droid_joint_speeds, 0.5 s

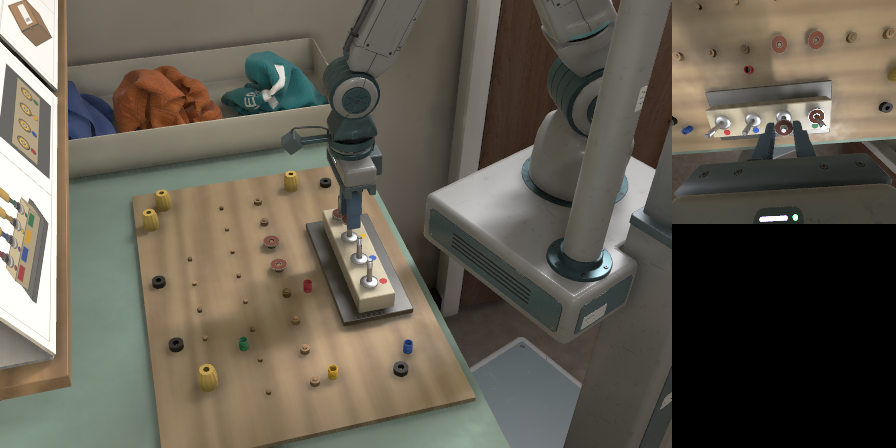R joints -60 23 3 132 -2 26 -4, 223 324 100, -1 0 -100, 93 -37 -1, 25. Torso joints 517. Base. Camera -543 916 867, 63 -46 -63, -59 -81 0

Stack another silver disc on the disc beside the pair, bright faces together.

[-0.03, 0.13, -0.04, 0.00, 0.03, -0.14, -0.03, 0.82, 0.000, 0.000, 0.000, 0.000]
